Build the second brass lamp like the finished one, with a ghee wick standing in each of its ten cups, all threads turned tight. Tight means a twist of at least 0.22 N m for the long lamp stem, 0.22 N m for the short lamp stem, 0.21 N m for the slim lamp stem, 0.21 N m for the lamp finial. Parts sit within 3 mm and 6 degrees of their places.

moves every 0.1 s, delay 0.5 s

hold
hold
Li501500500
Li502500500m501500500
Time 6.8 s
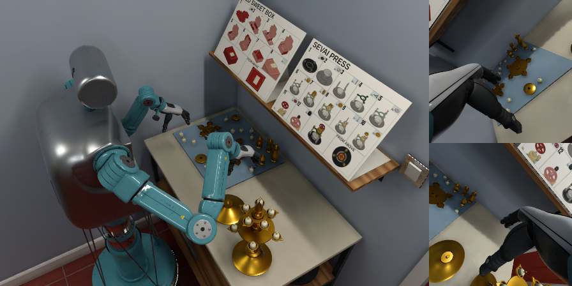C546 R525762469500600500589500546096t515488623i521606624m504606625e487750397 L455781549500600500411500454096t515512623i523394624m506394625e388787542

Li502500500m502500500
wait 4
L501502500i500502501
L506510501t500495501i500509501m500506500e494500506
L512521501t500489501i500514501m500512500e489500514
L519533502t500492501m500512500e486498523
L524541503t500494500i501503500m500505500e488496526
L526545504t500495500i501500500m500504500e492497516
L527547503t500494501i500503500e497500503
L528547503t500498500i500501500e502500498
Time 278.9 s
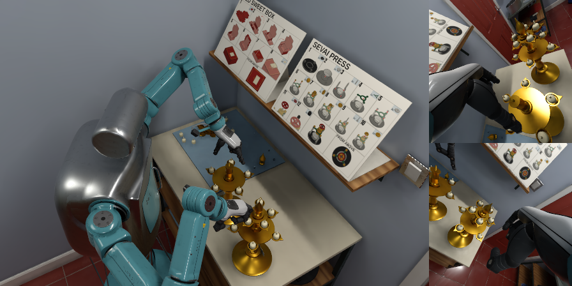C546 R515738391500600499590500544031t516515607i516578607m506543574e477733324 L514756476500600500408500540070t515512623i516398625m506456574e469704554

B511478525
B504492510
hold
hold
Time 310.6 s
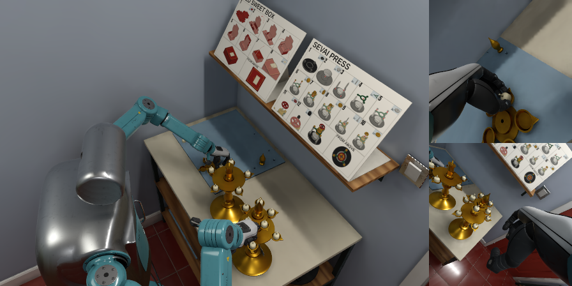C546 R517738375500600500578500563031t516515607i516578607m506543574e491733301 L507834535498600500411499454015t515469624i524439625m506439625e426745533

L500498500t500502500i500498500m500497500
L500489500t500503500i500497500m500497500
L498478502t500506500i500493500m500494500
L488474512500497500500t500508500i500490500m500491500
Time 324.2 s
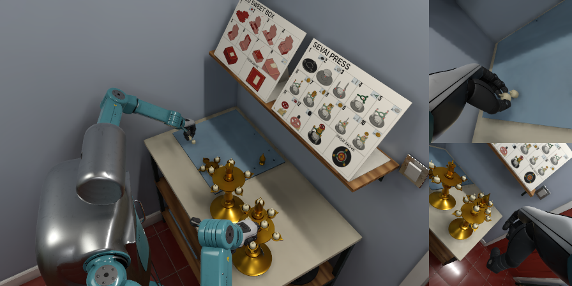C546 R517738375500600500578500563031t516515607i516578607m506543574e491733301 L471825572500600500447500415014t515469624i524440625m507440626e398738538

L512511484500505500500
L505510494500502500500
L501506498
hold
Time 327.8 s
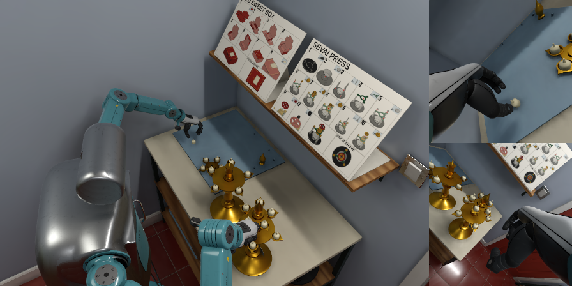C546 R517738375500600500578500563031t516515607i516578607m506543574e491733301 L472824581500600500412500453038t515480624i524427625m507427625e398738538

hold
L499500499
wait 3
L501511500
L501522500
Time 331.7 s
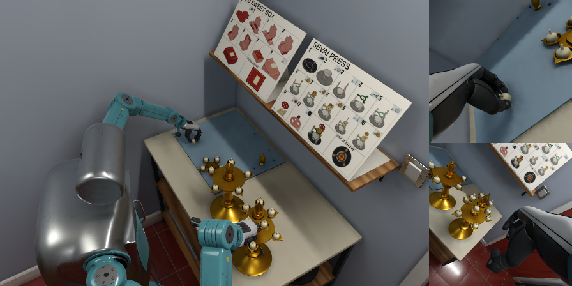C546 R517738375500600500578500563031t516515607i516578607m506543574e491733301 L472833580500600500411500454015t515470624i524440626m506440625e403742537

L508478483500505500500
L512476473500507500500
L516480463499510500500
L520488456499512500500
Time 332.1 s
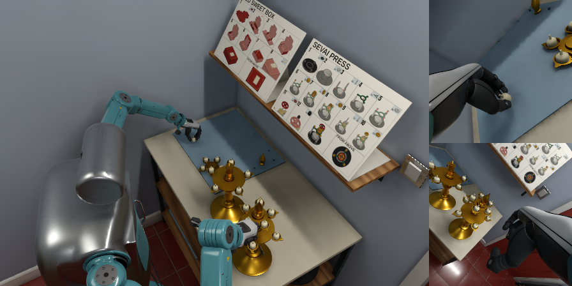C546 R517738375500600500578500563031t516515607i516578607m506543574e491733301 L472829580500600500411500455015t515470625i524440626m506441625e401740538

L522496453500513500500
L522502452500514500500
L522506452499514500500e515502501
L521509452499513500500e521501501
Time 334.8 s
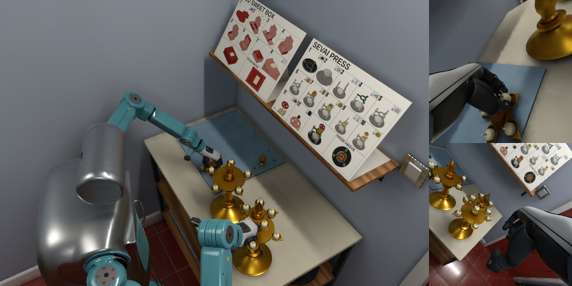C546 R517738375500600500578500563031t516515607i516578607m506543574e491733301 L496831527501600498400501504015t515470624i524440626m506440625e414742537

L500503500t500496499m500501500
hold
hold
hold
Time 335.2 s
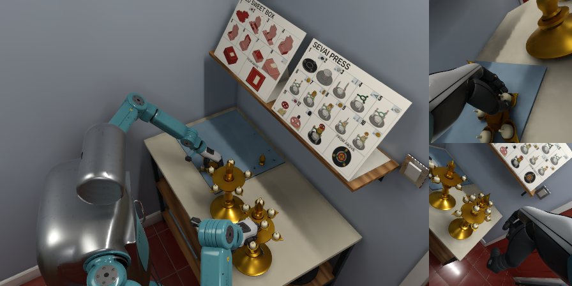C546 R517738375500600500578500563031t516515607i516578607m506543574e491733301 L497834527501600496400501504015t515470624i524440625m507441625e415743536

L500499500501500500500
L499498500502500500500
L498498499503500501500
L497499498
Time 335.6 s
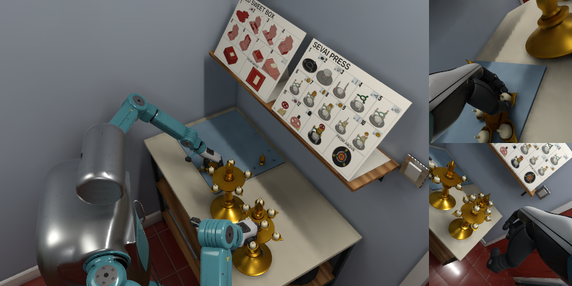C546 R517738375500600500578500563031t516515607i516578607m506543574e491733301 L497834527501600495400501504016t515471624i524440625m507441625e416743536

L497500498502500500500
L498501499
L499502500
L500503500
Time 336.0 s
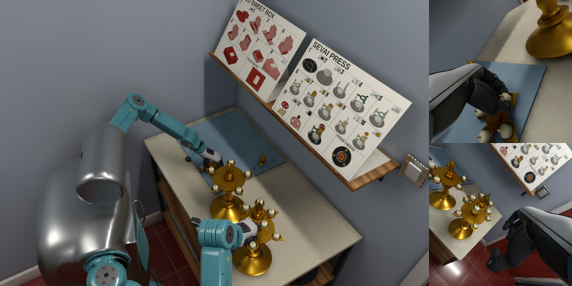C546 R517738375500600500578500563031t516515607i516578607m506543574e491733301 L497834527501600497400501504016t515471624i524440625m507440625e415743536

hold
hold
L500500500500500501500
hold
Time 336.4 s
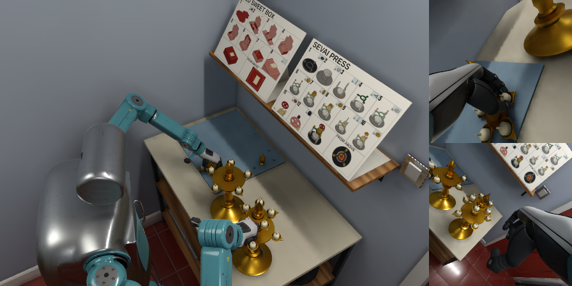C546 R517738375500600500578500563031t516515607i516578607m506543574e491733301 L496834527501600500400501504016t515471624i524440625m507440625e414743536

Lt501496500
hold
Lt501498500i500501500m500501500
L500499500t500500499i500501500m500501500
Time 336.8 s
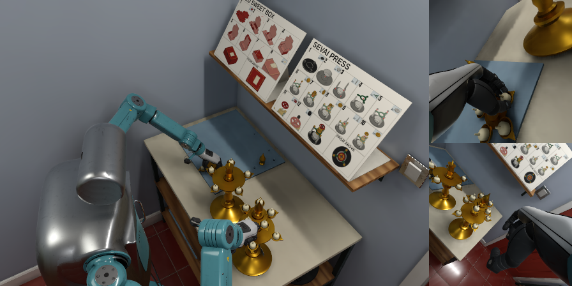C546 R517738375500600500578500563031t516515607i516578607m506543574e491733301 L496834526500600500400500504016t515471624i524440625m507440625e414743536

Lt500501499i500499500m500499500
Lt499502500i500498500m500498500
L500495500t500502500i500497500m500497500
L500487500t500503500i500497500m500497500
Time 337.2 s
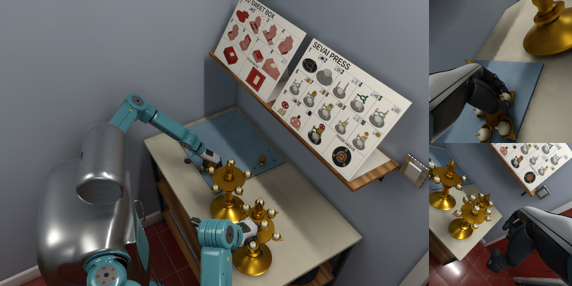C546 R517738375500600500578500563031t516515607i516578607m506543574e491733301 L496834526500600500400500504016t515471625i524440625m507440625e414743536

L500482500t500503500i500494500m500493500
L500482500t500501500
L500488500i500496500
hold
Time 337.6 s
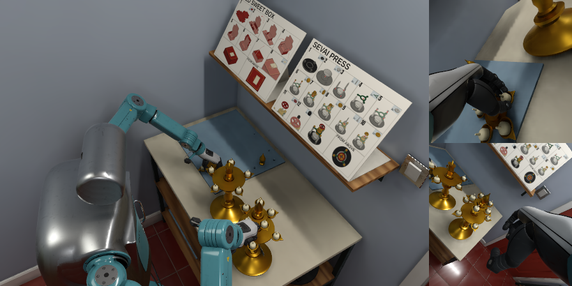C546 R517738375500600500578500563031t516515607i516578607m506543574e491733301 L496834526500600500400500504019t515473624i524438625m507439625e414743536

Lm499499500
L499500500
hold
L500500500
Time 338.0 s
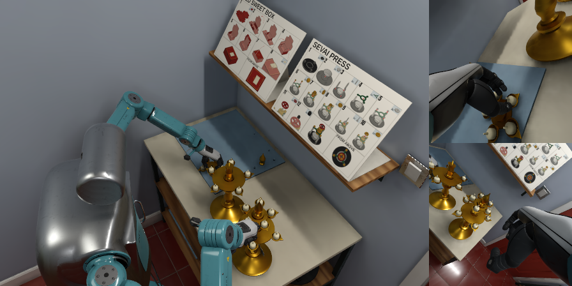C546 R517738375500600500578500563031t516515607i516578607m506543574e491733301 L496827526500600500400500504028t515475624i524433625m507432625e411740537

Lt500504501i499494501m500504498
Lt500515502i497482502m499517486
Lt500527501i497471501m499524469
Lt500530498i494474498m500520460
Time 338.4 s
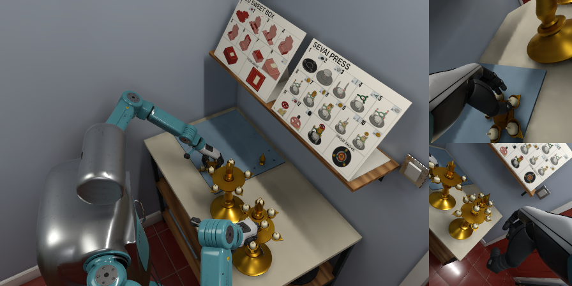C546 R517738375500600500578500563031t516515607i516578607m506543574e491733301 L496826526500600500400500504029t515475624i524432625m506431626e411740537

Lt500523497i494482496m501507469
Li495492497m501502484
Lm501501494
Lm500500495
Lt500497501i499501501
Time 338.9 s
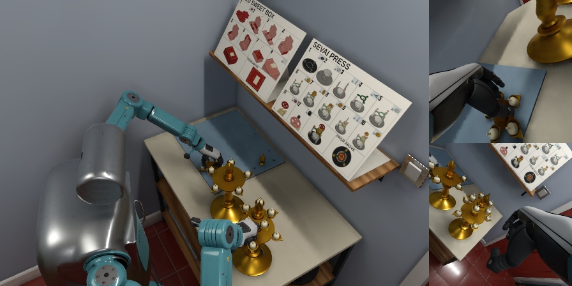C546 R517738375500600500578500563031t516515607i516578607m506543574e491733301 L496826526500600500400500504050t515495626i521407628m505453602e411740537

R497505504500499500500 L505497499500501500500t500490501i499507501
R491513509500496500500 L514491497500502500500t500485501i500511501
R485523516500493500500 L524484495500503500500t500487499i500514496
R480532521500491500500 L533479492500504500500t500490494i500512492e525494496
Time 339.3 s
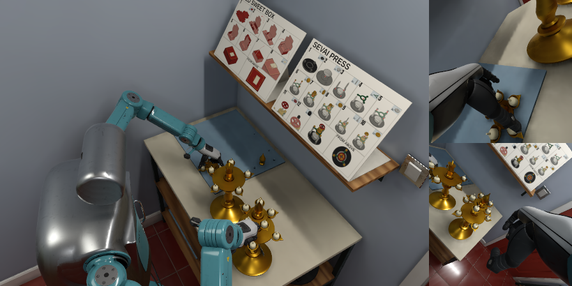C546 R517738375500600500578500563031t516515607i516578607m506543574e491733301 L496826526500600500400500504070t515512623i515396624m506457578e411740537

R477537525500490500500 L538476491500504500500t500490487i500512485
R476538526500489501500 L541474490501505500500t501490489i500506494
R475539527500489501500 L541473490500505500500t500498499i500501499m500500498
R475539527501489500500 L542473491500505499500t500499496i501501494m500500499
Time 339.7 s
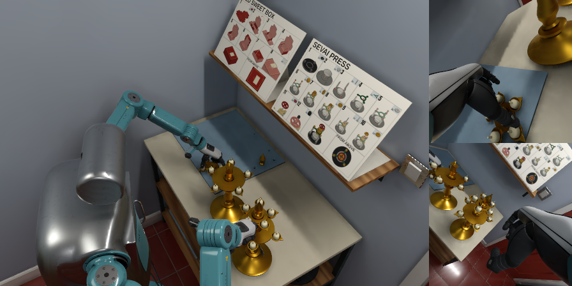C546 R515742378501600500575500566031t516515607i516578607m506543574e492735302 L500824526500600500400500506054t515500624i515406625m506456575e415740537

R475539527501489500500 L542475491500505499500t500499496i501500499
R475538527500489500500 L543477490500505500500t500498495m500500499
R476538527500489500500 L544484489501505500500t500498496i500501497m500500501
R476539527500489500500 L546493489501505500500t500500501i500503497m501500500
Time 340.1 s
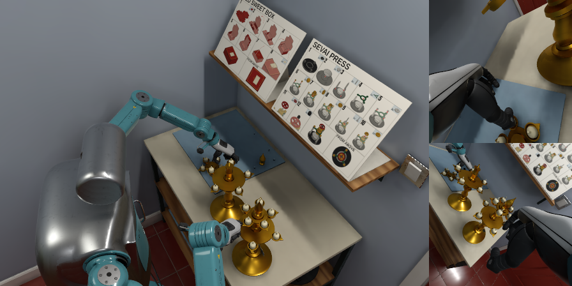C546 R505757388500600499565501576031t516515607i516578607m506543574e493744306 L516814522499600500401499513033t516486613i515420614m506456575e428738534

R475539526501488500500 L539505491500504500500t500500498i500501497m500500501
R475538526501488500500 L528517494500503499500t500499499i500500501
R477535525500490500500 L516522497t500498498m500500498
R480531522500491500500 L508519499501501499500t501500500i500500499m500500501
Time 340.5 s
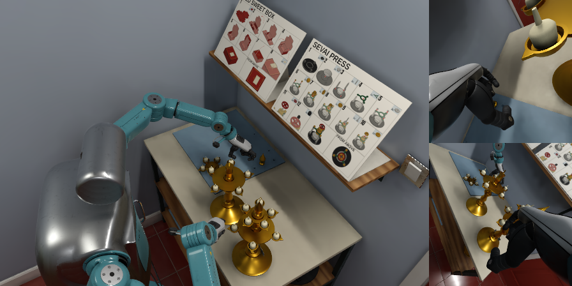C546 R494774400500600499551500586031t516515607i516578607m506543574e494755314 L534803517500600500402500520032t516485610i516420613m506456573e444738526

R484524516501493500500 L503511500t500499500i500501499m500500499
R489517511501495501500 L501504500t500501500i500499499m500500501
R494509506 Lt500499499i500501500m500500499
R498503503500499500500 Lm500500498
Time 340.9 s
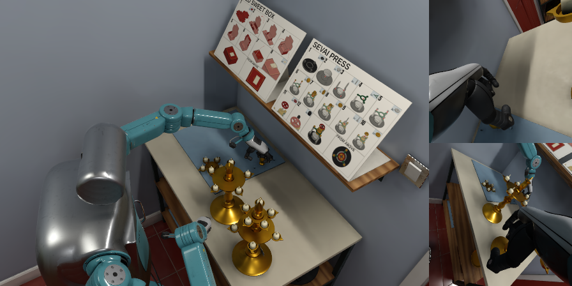C546 R484790411500600500536500593031t516515607i516578607m506543574e493766323 L548807514500600499403500526030t515484608i516422610m506456574e457744513

Lt500501499i500500498m500500501
Li500499499
Li500499499
B500502500
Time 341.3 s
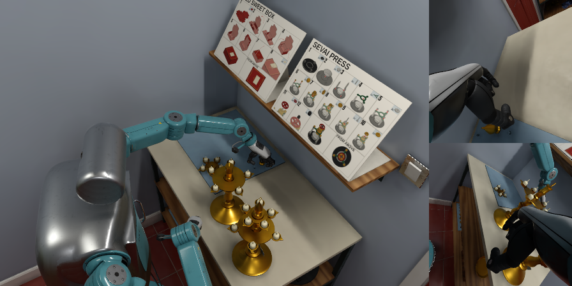C546 R478800418500600500527500596031t516515607i516578607m506543574e491771327 L550811513500600500404500526030t516484608i516422609m506456573e459746511

B501508500
B502518500
B502529500
B503540500
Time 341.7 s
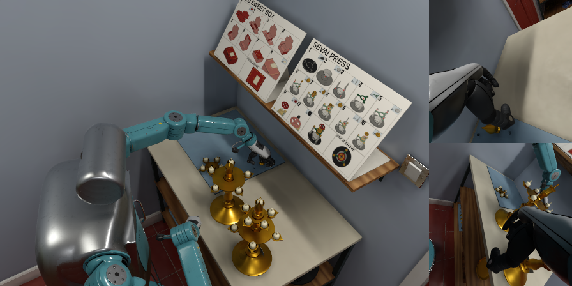C546 R478800418500600500527500596031t516515607i516578607m506543574e491771327 L550811513500600500404500526030t516484607i516422608m506456574e459746511

B504549500
B505556500
B505560500
B505562500
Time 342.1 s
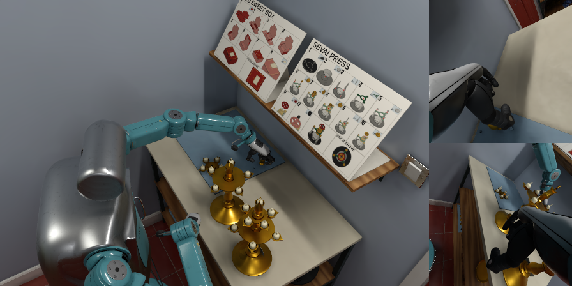C546 R477800425500600500527500596031t516515607i516578607m506543574e490771334 L549811521500600501404500526030t516484607i516422607m506456574e457746519

B505562500
B505559499
B505554499
B504548500
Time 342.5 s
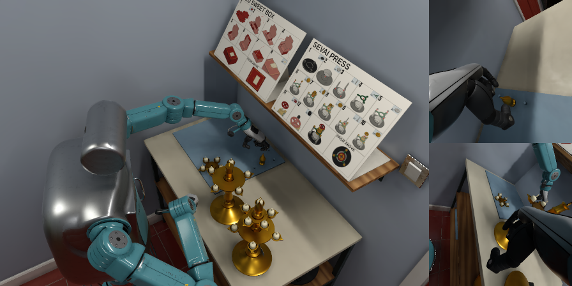C546 R473800450500600500527500596031t516515607i516578607m506543574e486771359 L545811545500600500404500526030t516484607i516422607m506456574e454746543

B503539500
B502528500
B502517500
hold
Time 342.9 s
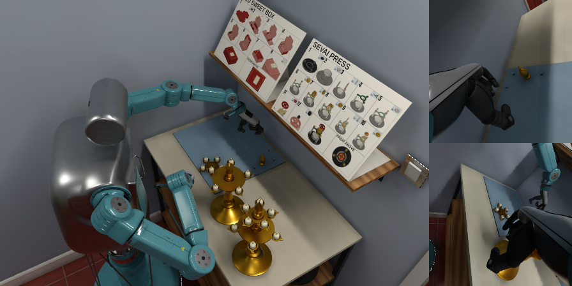C546 R470800476500600500527500596031t516515607i516578607m506543574e483771385 L542811572500600500404500526030t516484607i516422607m506456574e450746569

hold
hold
hold
hold
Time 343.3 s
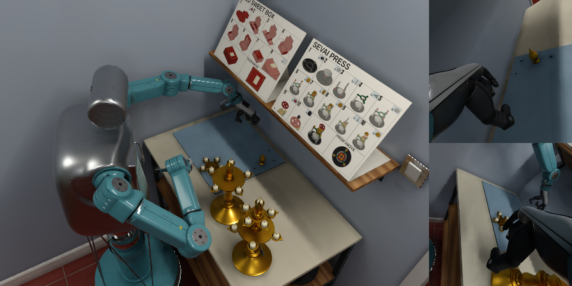C546 R468800490500600500527500596031t516515607i516578607m506543574e481771399 L540811585500600500404500526030t516484607i516422607m506456574e449746583

hold
hold
hold
Le499506500
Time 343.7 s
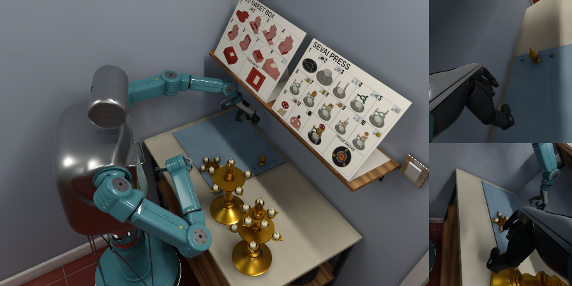C546 R468800489500600500527500596031t516515607i516578607m506543574e481771398 L540811585500600500404500526030t516484607i516422607m506456574e449746583

Le498511499
Le498512498
Le499512497
Le499513496
Le499513495
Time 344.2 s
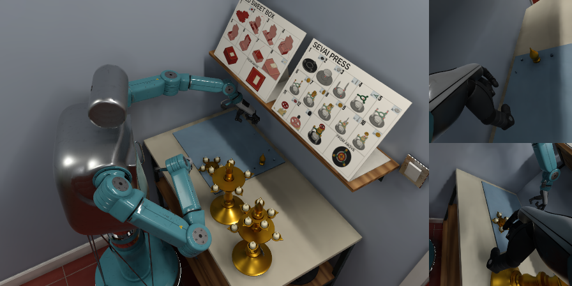C546 R468800490500600500527500596031t516515607i516578607m506543574e481771399 L540811585500600500404500527030t516484607i516422607m506456574e448747583

Le500512494
Le500512494
Le501511493
Le501511492
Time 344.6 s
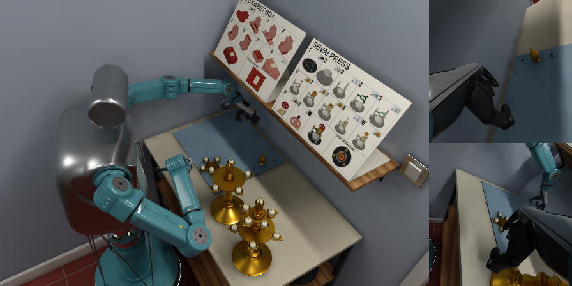C546 R468800490500600500527500596031t516515607i516578607m506543574e481771399 L540811585500600500404500526030t516484607i516422607m506456574e448752582

Le502511491
Le502510490
Le503509489
Le504508489
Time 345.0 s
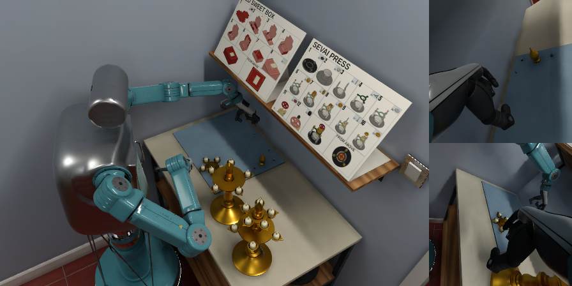C546 R468800490500600500527500596031t516515607i516578607m506543574e481771399 L540811585500600500404500526030t516484607i516422607m506456574e448757579

Le504508488
Le505507487
Le505505488
hold
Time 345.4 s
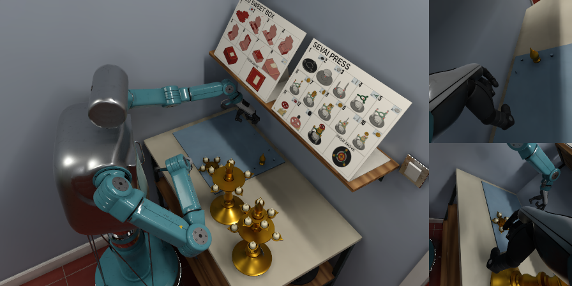C546 R468800490500600500527500596031t516515607i516578607m506543574e481771399 L540811585500600500404500527030t516484607i516422607m506456574e449762575

hold
hold
R503503504500504500500 L493503494500502500500
R506506508500508501500 L486506486499504500500
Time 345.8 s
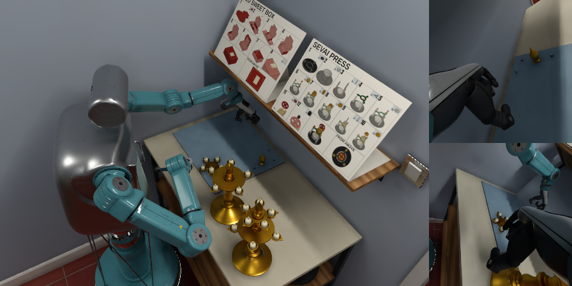C546 R468800490500600500527500596031t516515607i516578607m506543574e481771399 L540811585500600500404500527030t516484607i516422607m506456574e451764570

R509509513501512501500 L478510479497505501500
R512511516501515501500 L472512473497506501500
R513513517501517501500 L468514470497508501500
R513514517501518501500 L467514469496509502500
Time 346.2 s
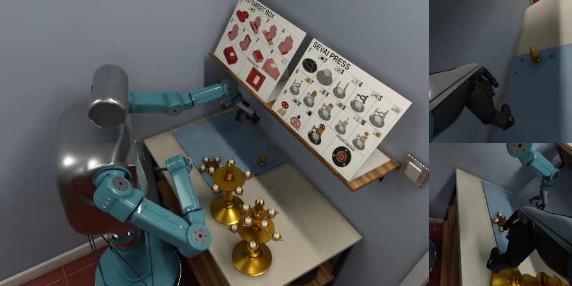C546 R468800490500600500529500596031t516515607i516578607m506543574e481772399 L539811584500600500404500528030t516484607i516422607m506456574e450766570

R514514518501518502500 L467514469496508502500
R514513518501518501500 L467515468496508502500
R514513518501518501500 L468515468496508502500
R514513518502518501500 L469514469497508502500e477519490
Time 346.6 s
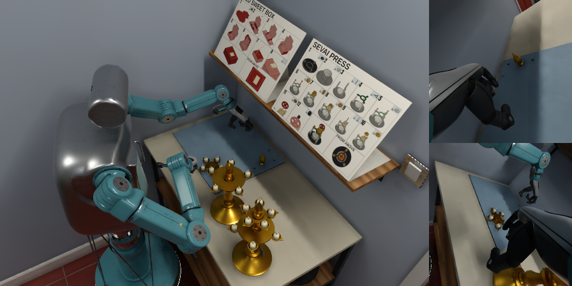C546 R473805496498600501548500587031t516515607i516578607m506543574e479776406 L528816573499600497407501536030t516484607i516422607m506456574e439780569

R514514518502518501500 L472512473497507502500
R513514517502518500500 L478510478497506502500
R513513517502518500500 L484507484498505502500
R513513518502518500500e492504524 L489505489499503501500
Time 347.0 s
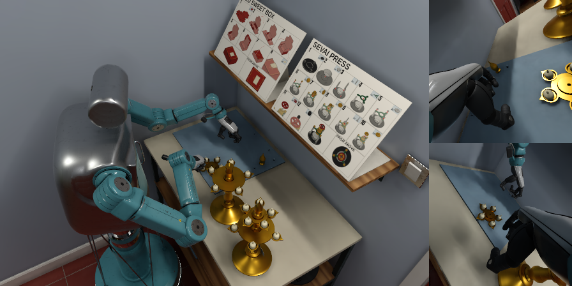C546 R479811504496600503570501571031t516515607i516578607m506543574e476781415 L513822560496600492412500547030t516484607i516422607m506456574e427790567

R514514518501518500500 L495503494
R514514518502518500500
R513513518502518500500 L500500500
R513513517502517500500e495496525
